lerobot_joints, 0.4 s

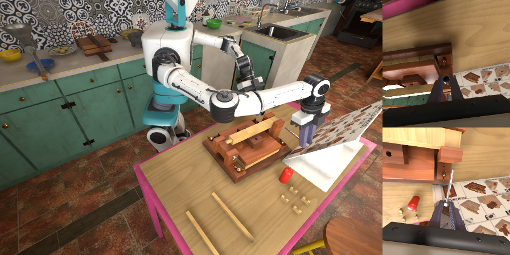R joints 85 47 -75 67 -105 85 -100, 634 -391 140, 28 -5 -96, 85 48 22, 21. L joints 78 8 -86 94 54 -54 36, 500 -185 127, 39 -59 -71, 83 55 0, 19. Torso joints 384. Base. Camera 200 -920 678, -4 73 -68, 100 7 1
{"right_j1.pos": 85.2, "right_j2.pos": 46.9, "right_j3.pos": -75.3, "right_j4.pos": 66.5, "right_j5.pos": -105.3, "right_j6.pos": 84.6, "right_j7.pos": -99.8, "right_grip.pos": 16, "left_j1.pos": 77.9, "left_j2.pos": 8.0, "left_j3.pos": -85.5, "left_j4.pos": 93.7, "left_j5.pos": 54.0, "left_j6.pos": -54.5, "left_j7.pos": 35.5, "left_grip.pos": 15, "t1.pos": 384.3, "forward.pos": 0.0, "left.pos": 0.0, "turn_left.pos": 0.0}

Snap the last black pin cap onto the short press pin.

{"right_j1.pos": 84.7, "right_j2.pos": 47.1, "right_j3.pos": -75.5, "right_j4.pos": 66.5, "right_j5.pos": -105.2, "right_j6.pos": 83.7, "right_j7.pos": -103.7, "right_grip.pos": 0, "left_j1.pos": 77.9, "left_j2.pos": 8.1, "left_j3.pos": -85.5, "left_j4.pos": 93.7, "left_j5.pos": 54.0, "left_j6.pos": -54.5, "left_j7.pos": 35.6, "left_grip.pos": 0, "t1.pos": 384.3, "forward.pos": 0.0, "left.pos": 0.0, "turn_left.pos": 0.0}
